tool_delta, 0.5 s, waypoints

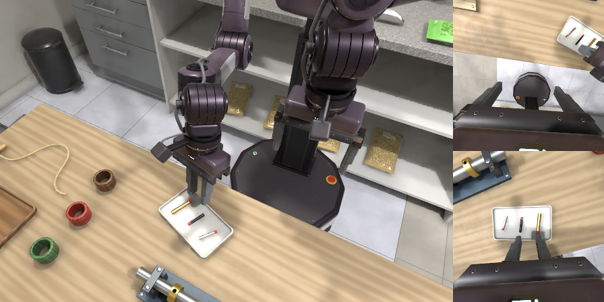R -57 561 352, -9 97 -24, -74 10 67, 29. L 147 437 356, 0 100 0, -91 0 42, 110. Camera 610, 0 77 64, 100 0 0

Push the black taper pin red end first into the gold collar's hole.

R505477514488473511487 L502499501500500500500
